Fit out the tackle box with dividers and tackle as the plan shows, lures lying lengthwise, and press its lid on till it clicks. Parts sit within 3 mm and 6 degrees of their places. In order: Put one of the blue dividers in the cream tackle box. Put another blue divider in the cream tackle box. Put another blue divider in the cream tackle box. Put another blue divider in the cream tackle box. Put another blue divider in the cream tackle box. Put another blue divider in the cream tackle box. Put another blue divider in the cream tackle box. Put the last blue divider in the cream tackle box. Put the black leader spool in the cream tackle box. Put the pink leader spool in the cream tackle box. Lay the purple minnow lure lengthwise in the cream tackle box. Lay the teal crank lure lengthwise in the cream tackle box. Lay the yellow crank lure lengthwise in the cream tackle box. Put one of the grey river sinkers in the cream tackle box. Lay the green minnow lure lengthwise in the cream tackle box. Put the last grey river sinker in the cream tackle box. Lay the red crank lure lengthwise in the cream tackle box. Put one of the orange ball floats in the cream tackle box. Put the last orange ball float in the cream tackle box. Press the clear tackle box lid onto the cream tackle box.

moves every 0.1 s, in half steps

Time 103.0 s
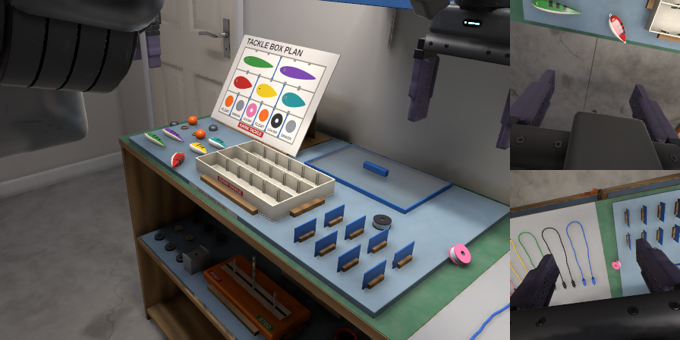C527 R558544362500600500437500578094e517460301 L433559511500600500563500422094e363466501

hold
B504503500
B514511500
B526521499
B536529499
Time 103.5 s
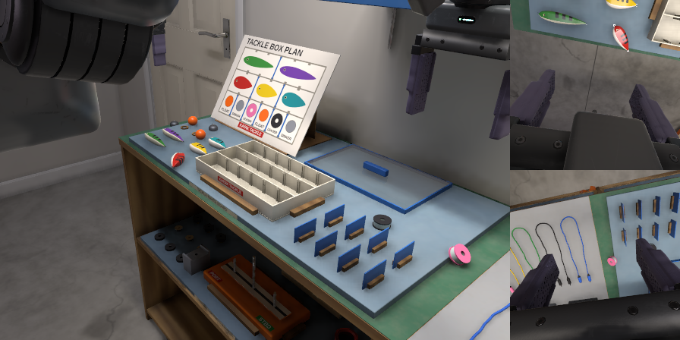C527 R560544372500600500438500578094e519460308 L436559520500600500562500422094e365466508

B540532499
B539531500
B532525500
B521517499
B509507499
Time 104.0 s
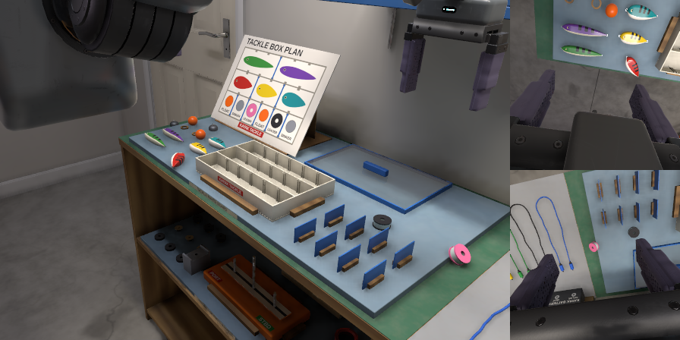C527 R565544393500600500438500578094e524460331 L441559542500600500562500422094e370466532

hold
hold
hold
hold
hold
hold
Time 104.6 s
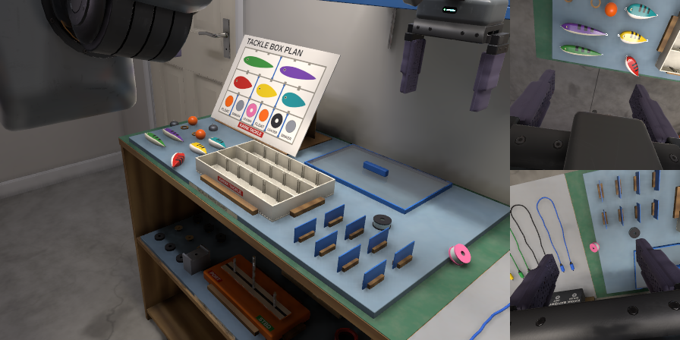C527 R565544392500600500438500578094e524460331 L441559541500600500562500422094e370466532

hold
R501500496
R504502489502498500500
R505504485
R506508478502496500500
R506510472504494499500e490512472
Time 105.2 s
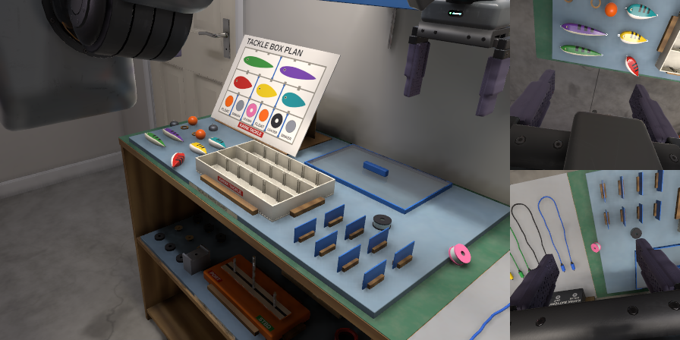C527 R566545389500600502436499577094e524462328 L441559541500600500562500422094e370466532

R507512466506492501500e488516466
R507516464506492501500e490522461
R506522462506490501500e491528459
R502528463508486500500e489534457
R498534464510484500500e488540454
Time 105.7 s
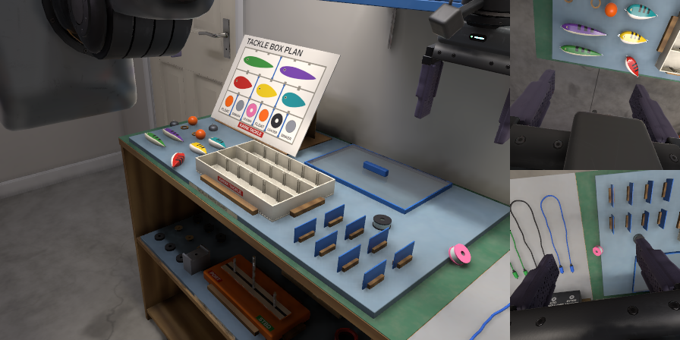C527 R567550379499600509429493570094e520468317 L441559541500600500562500422094e370466532

R493542469511480502500
R491548475511478502500
R486554483513474501500e495560460
R480560494515470501500e498568464
R475564507515466503500e504572471
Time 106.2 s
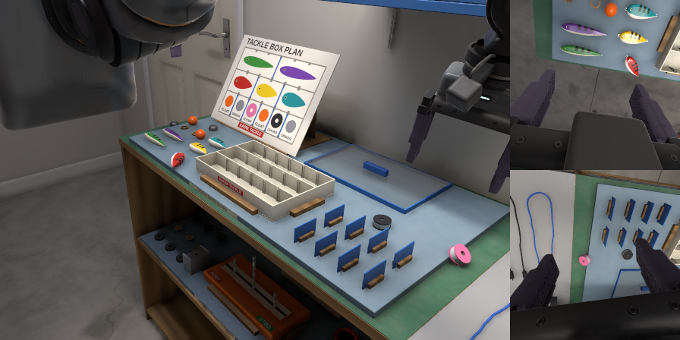C527 R564564373495598520415485550094e519484305 L441559541500600500562500422094e370466532

R469564519515462501500e508572480
R464566532516458499500e512576487
R461566547518454498500e518578496
R455562559518450498500e524574507
R451556568518446496500e531572520
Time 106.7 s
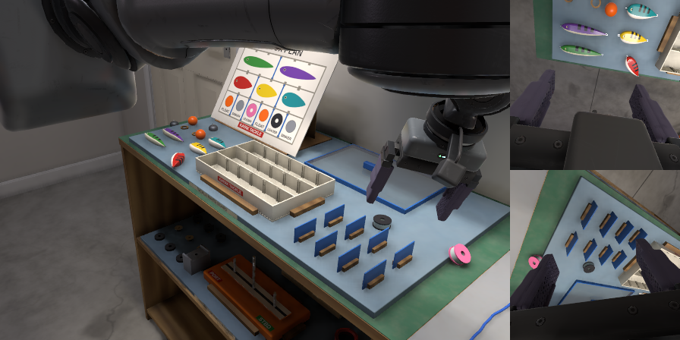C527 R554582384484594531402481508094e523505303 L441559541500600500562500422094e370466532

R449550575519442492500e533568528
R446544579518438490500e536564535
R442538580518436488500e543552546
R444530582517434486500e542538552
R441526576515430484500e546532564
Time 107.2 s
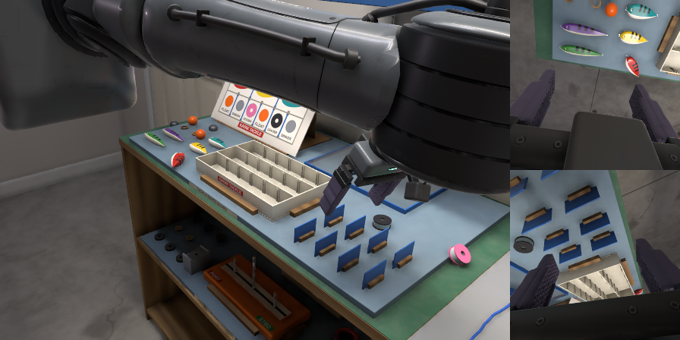C527 R539594406473590534414494449094e533521314 L441559541500600500562500422094e370466532

R443520570513430483500e545520568
R448518560512432481500e541510567
R453516549510434479500e537500566
R459512539508434478500e535490568
R466510532506436478500e530484565
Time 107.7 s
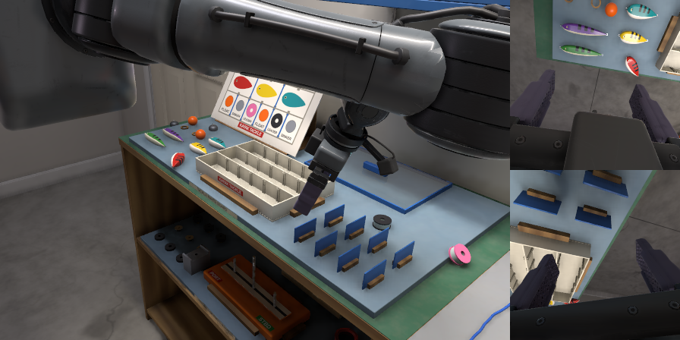C527 R525599422471593524465513407094e545523333 L441559541500600500562500422094e370466532

R473510524504440479500e526478564
R481510516501442477500e523470560
R490508508501444477500e521464559
R496506501498450480500e515464552
R503502497496454480500e510466547
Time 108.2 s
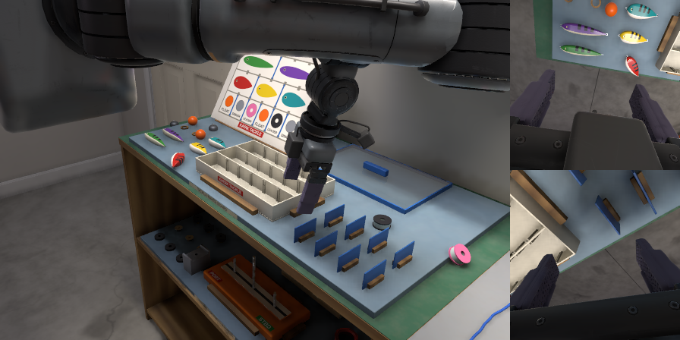C527 R521601425480597513517516403094e551514349 L441559541500600500562500422094e370466532

R507502496496458480500e507464543
R511502494496464482500e504466536
R513502493495468485500e504466530
R513500493495472487500e500470531
R511498494496478489500e501472522
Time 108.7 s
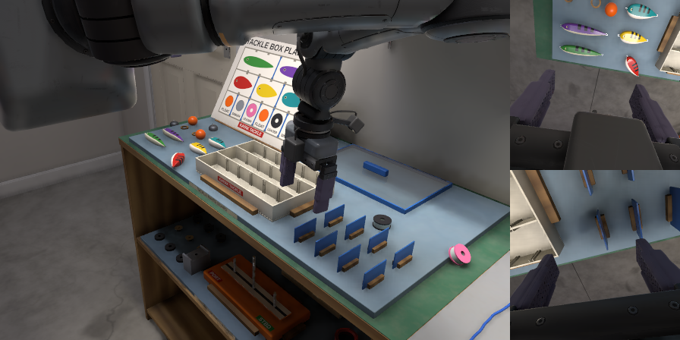C527 R524602424495600503555505416094e552505359 L441559541500600500562500422094e370466532

R511500494496484493500e498480519
R509500494497488495500
R505500497497494497500
hold
hold
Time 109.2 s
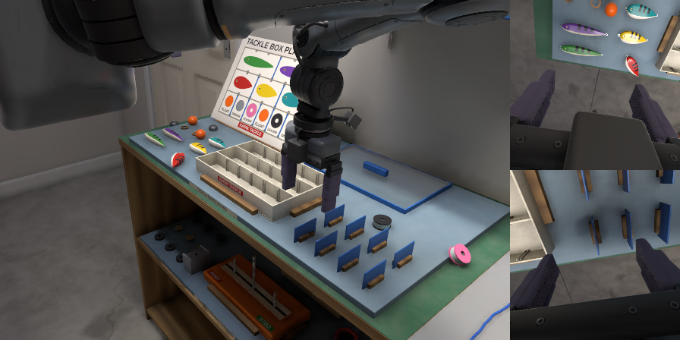C527 R525602423500600500562500422094e552502362 L441559541500600500562500422094e370466532

hold
R500508500500500500460
R500520500500500500460
R500534498500498500460
R500540498500498500460
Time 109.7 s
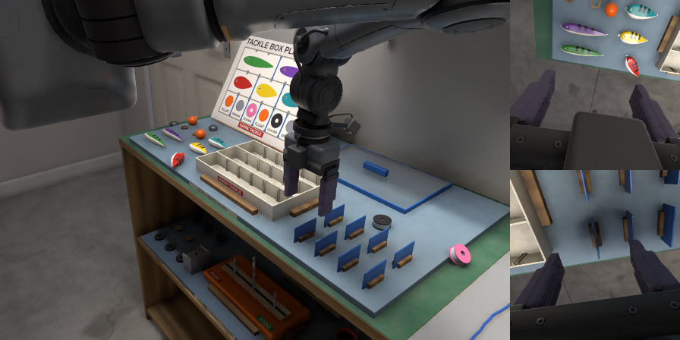C527 R525605423500600500563500422080e552505362 L441559541500600500562500422094e370466532

R500534500500500498460
R498524498500500498463
R500514500502500500500
R500506500
R500502500
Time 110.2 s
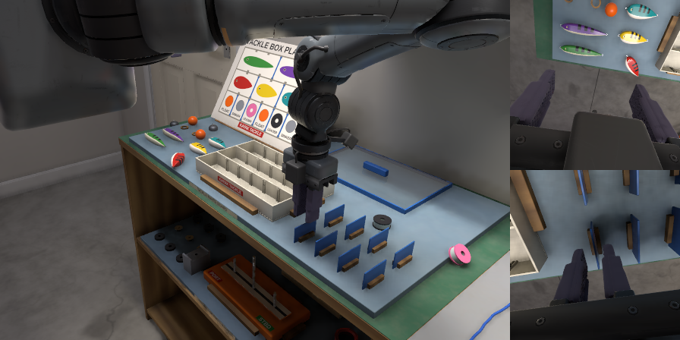C527 R525612422500600500563500422022e553508364 L441559541500600500562500422094e370466532

hold
hold
hold
R502512500
R502526500
R500532498e501512512
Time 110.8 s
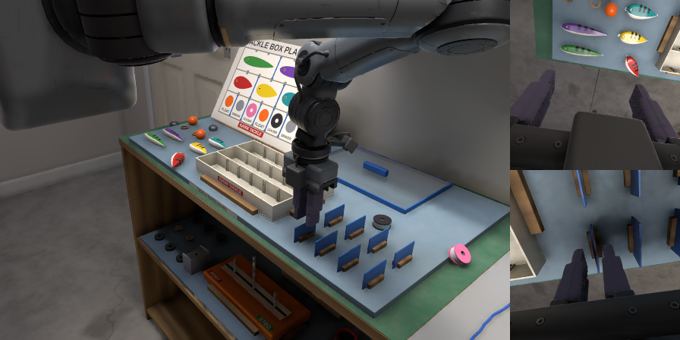C527 R525615422500600500563500422022e553510364 L441559541500600500562500422094e370466532

R500530500500500500478
R500522502
R500514500
R500506498
hold
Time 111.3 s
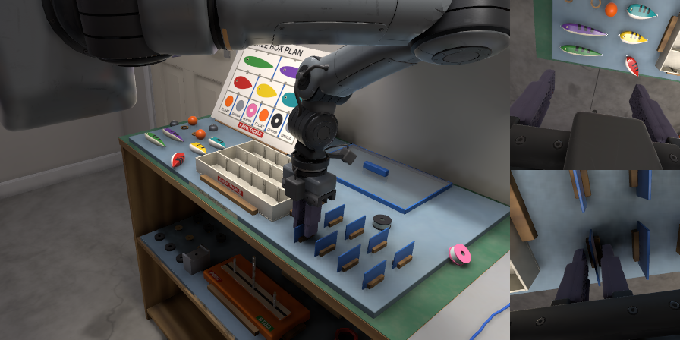C527 R525620422500600500563500422012e553512366 L441559541500600500562500422094e370466532

hold
hold
hold
hold
R500486500
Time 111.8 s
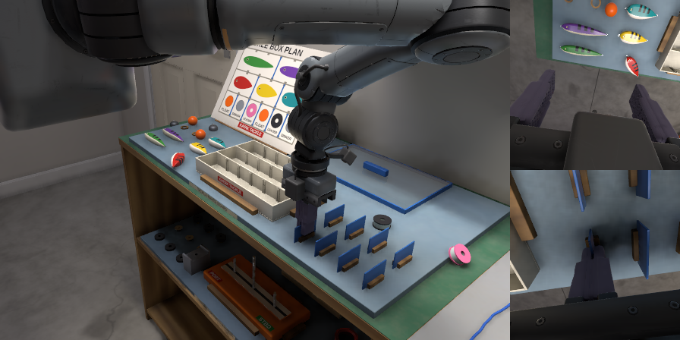C527 R525620422500600500563500422001e553512366 L441559541500600500562500422094e370466532

R500470500
R500454502
R500442508
R495450534
R493466561502500498500
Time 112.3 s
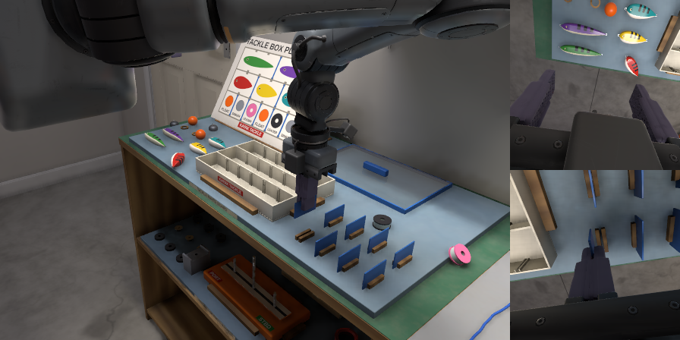C527 R525607427501600501563500422001e553506366 L441559541500600500562500422094e370466532

R490484584503500495500
R486496597503500495500e489496599
R485502603503500497500e483496600
R485502603503500497500
R487502599503500495500
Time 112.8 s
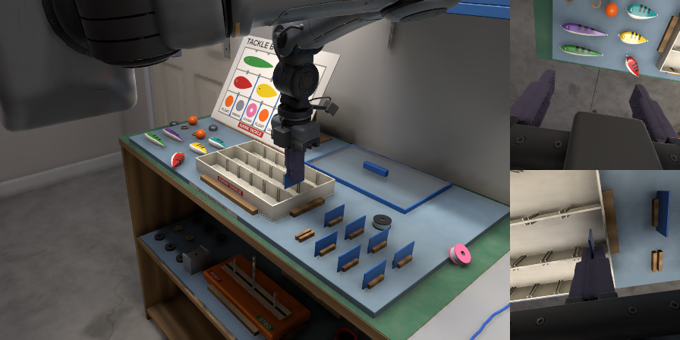C527 R521606454504600503563500422001e549505391 L441559541500600500562500422094e370466532

R487502601505500495500
R487502603505500495500
R487502601503500495500
R486500595503500497500
R488500585503500497500
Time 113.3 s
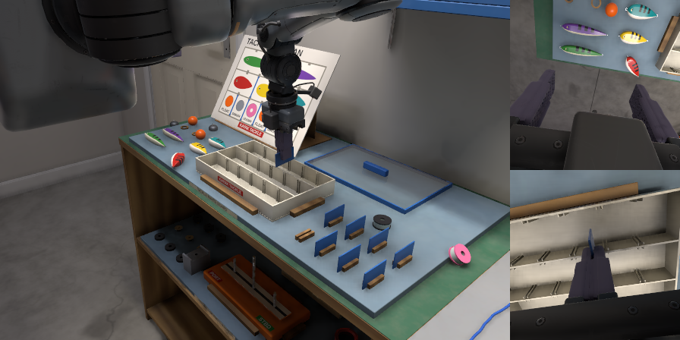C527 R518607482508599506563500422001e539508414 L441559541500600500562500422094e370466532

R493502561503500497500
R496500538503500497500
R500500518
R500500510
hold
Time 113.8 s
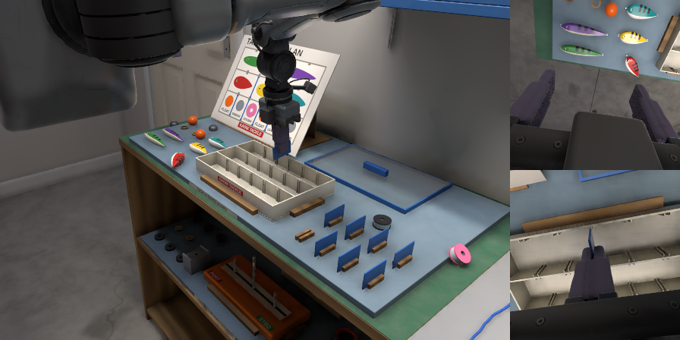C527 R517607489510599508563500422001e534509421 L441559541500600500562500422094e370466532

hold
R500500500
hold
R500502500
R500510500
R500516500502500500500e500502500
R498514498
